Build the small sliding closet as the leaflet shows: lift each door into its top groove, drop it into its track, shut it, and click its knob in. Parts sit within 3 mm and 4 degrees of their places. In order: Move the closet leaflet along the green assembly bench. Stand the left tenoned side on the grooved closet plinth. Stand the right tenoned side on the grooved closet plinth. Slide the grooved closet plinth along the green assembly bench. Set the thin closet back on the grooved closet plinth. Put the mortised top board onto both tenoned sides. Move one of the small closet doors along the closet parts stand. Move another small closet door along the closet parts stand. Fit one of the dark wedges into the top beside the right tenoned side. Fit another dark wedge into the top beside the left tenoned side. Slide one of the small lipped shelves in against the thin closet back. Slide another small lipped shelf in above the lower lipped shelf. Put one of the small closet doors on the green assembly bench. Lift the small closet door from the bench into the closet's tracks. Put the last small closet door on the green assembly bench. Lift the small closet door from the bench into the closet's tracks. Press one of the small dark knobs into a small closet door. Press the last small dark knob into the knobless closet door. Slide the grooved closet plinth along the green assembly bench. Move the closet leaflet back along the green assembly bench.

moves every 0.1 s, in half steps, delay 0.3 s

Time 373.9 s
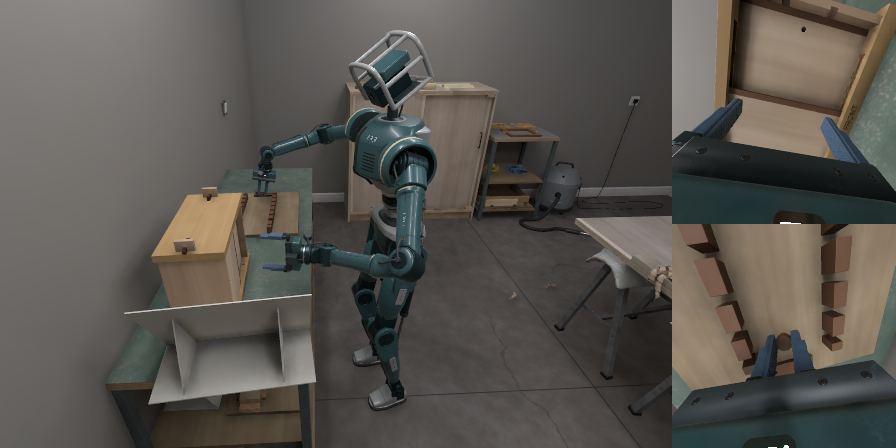C529 R407700667478597499404478484020e489627690 L439676506400498507498600499110e550654457

R483490408496506531500e490516484
R484486415497508530500e485516480
R486482416497510530500e483522475
R489480414497512530500e479526468
R490474412498514532500e474528461
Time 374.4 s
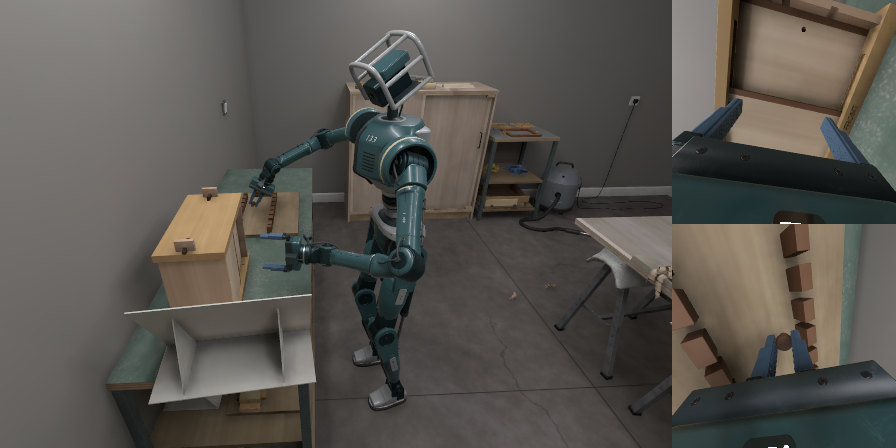C529 R401699639448585496415448489020e487632686 L439676506400498507498600499110e550654457

R493468406500514533500e468530450
R501462394501514536500e462532434
R507452380504514539500e456532415
R515446377504514539500e454530404
R524442383503510537500e458522401
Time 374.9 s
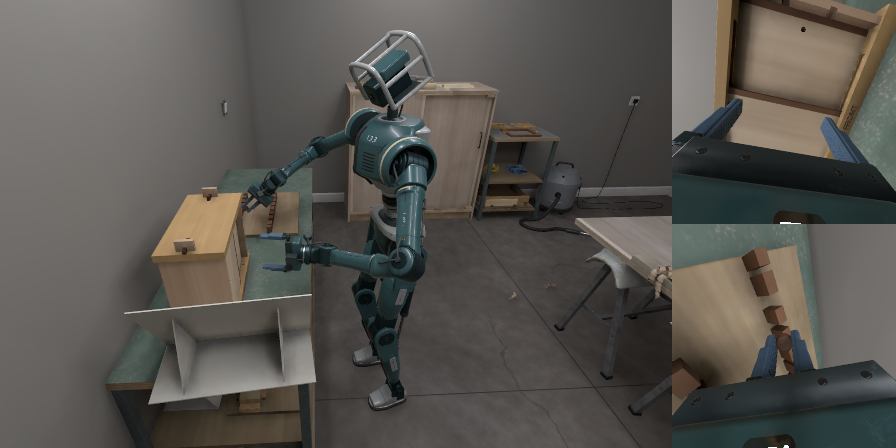C529 R399691614425566503434425499020e481639676 L439676506400498507498600499110e550654458

R530442388504506535500e464514402
R537442392505502531500e470506402
R546440396504500529500e477500408
R553438399503496528500e483498413
R559436402502492525500e488494417
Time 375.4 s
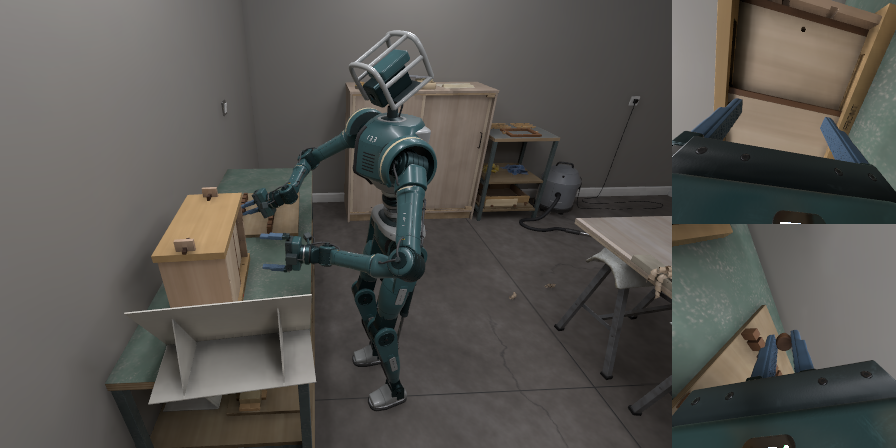C529 R405676581407535512465406502020e469646651 L439676506400498507498600499110e550654458

R563438408502490523500e492490423
R568438415501488521500e494488431
R568442426501484518500e497486441
R565446436501484516500e497484450
R560452446500486513500e498484457
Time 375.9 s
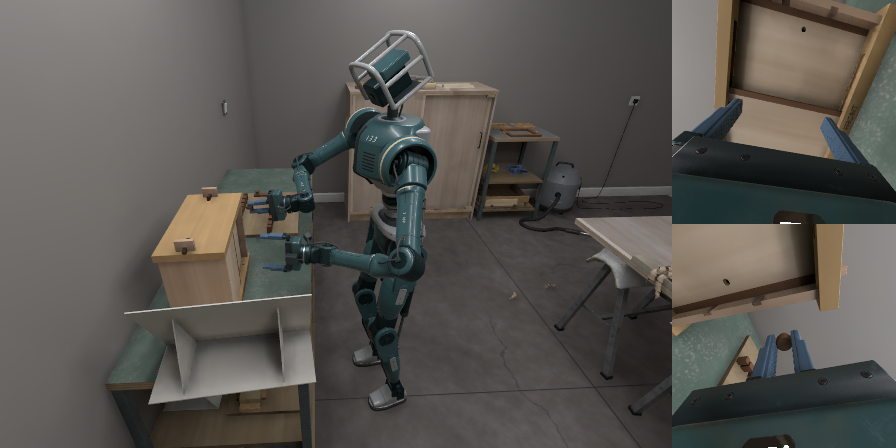C529 R424657552401510505490400499020e465644623 L439676506400498507498600499110e550654458

R552460460499486511500
R539472474499490506500
R523484484500494504500
hold
hold
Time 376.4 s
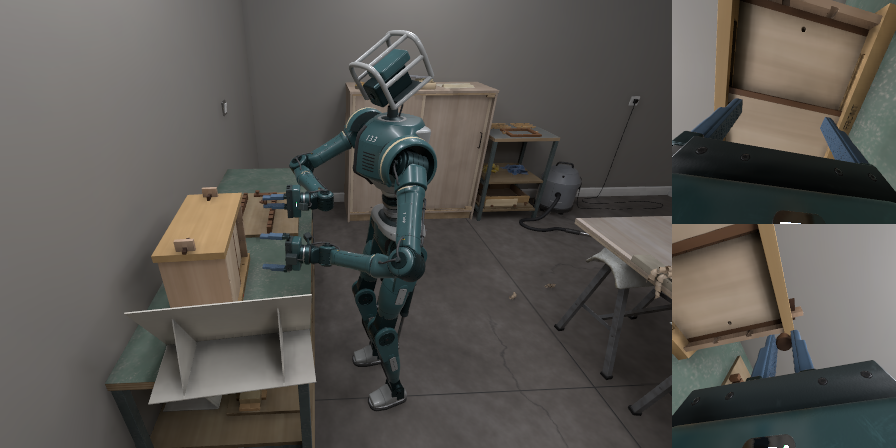C529 R438645540400499492501400499020e464641614 L439676505400498507498600499110e550654458

hold
R478534499e512528512
R459566498e518540517 L499494502498500499497
R453578498 L490466511485502495500
R453580498 L483434523471504491500
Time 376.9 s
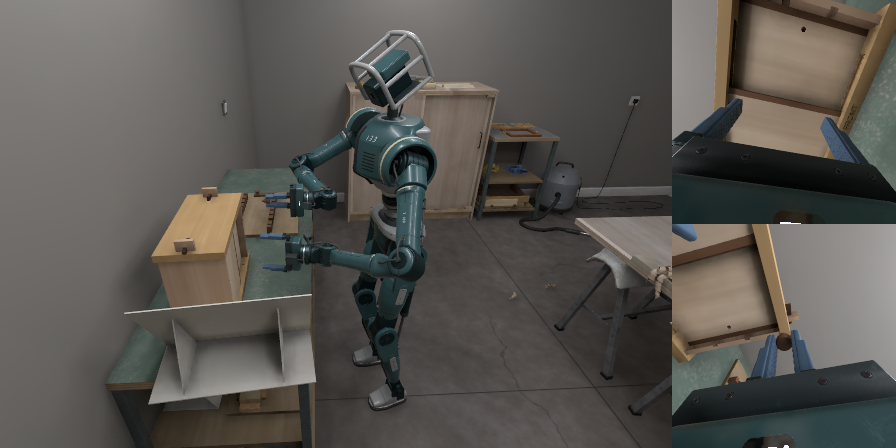C529 R439645538400497490503400499020e464640612 L439676506400498507498600499110e550654458

R453578498 L483424527466506488497
R453578498 L482422529464506488500
R457574498 L484428526463506489497
R461566498e512512488 L485434524465508490500
R476544500e507504490 L486440520465506490497
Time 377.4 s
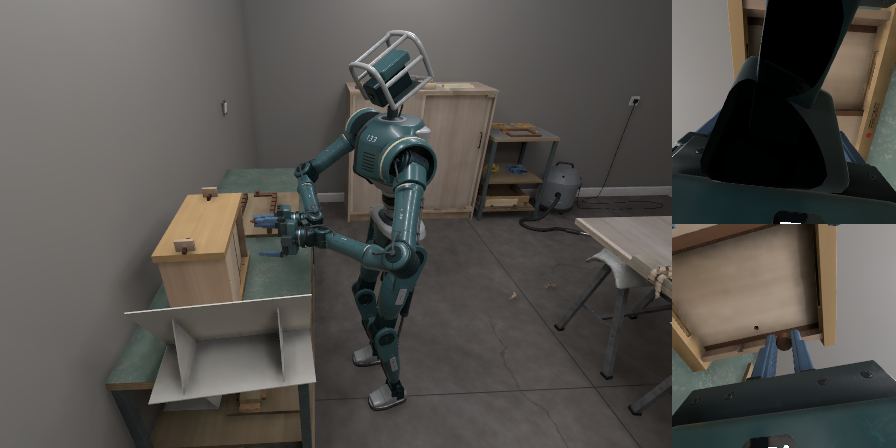C529 R426666537400497491504400499020e469649615 L435662510401507509505597478104e545648454

R488520501 L488446516464506492500
R496506498 L489452515464506492497
L489458510463506494500
L490464508462508496497
L490466508462508496500e470454499
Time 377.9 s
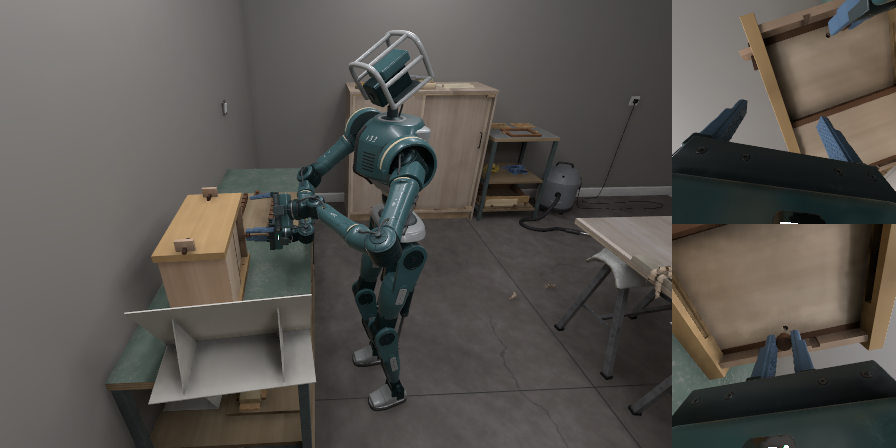C529 R419678537401497490503400499020e472652612 L431645516402519511510584446095e532635450

L489468508463506494497
L490470507465506495500
L485472508465506495497
R500500500 L478478510463506494500
L465486513464504492497
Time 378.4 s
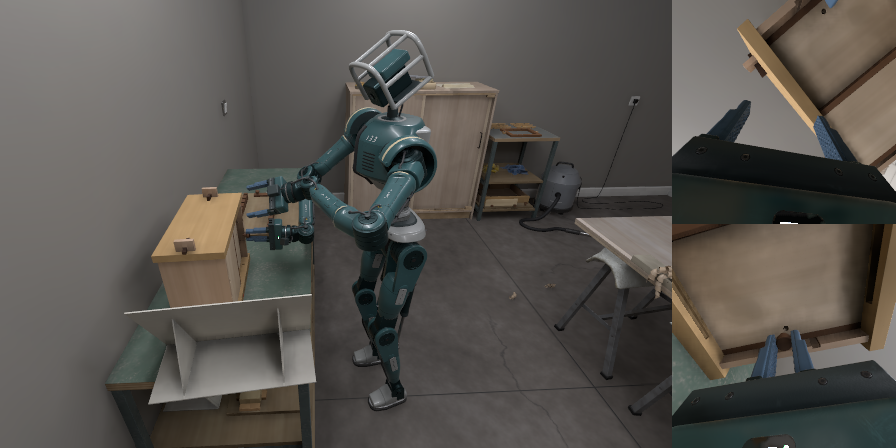C529 R419678537400497491503400499020e472652612 L429635518404528508510558419089e523623450

L457494516464502492500
L448502518465502490497
L440506521466500488500
L437508521467500489497
L445508519471500491500
